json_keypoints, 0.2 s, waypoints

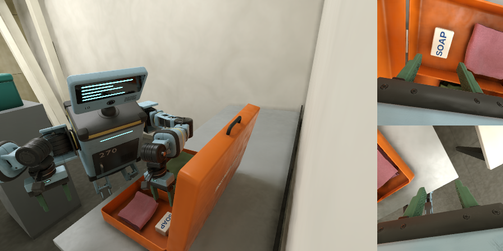R 394 -309 205, 0 0 -100, 1 -100 0, 59. L 585 8 138, 7 2 -100, -95 -32 -8, 71. Base. Camera 1099 -240 678, -73 56 -39, 63 77 -7
{"right": {"points": [394.7, -309.5, 324.6, 393.9, -269.7, 204.7, 394.8, -348.5, 204.5]}, "left": {"points": [576.1, 6.3, 257.9, 541.6, -5.9, 134.8, 628.1, 22.9, 141.7]}, "base": [0.0, 0.0, 0.000]}

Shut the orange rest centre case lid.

{"right": {"points": [394.6, -309.4, 324.6, 393.8, -269.7, 204.8, 394.7, -348.5, 204.5]}, "left": {"points": [573.3, 7.6, 267.2, 542.9, -2.4, 143.6, 625.5, 25.1, 152.0]}, "base": [-0.1, 0.2, 0.000]}
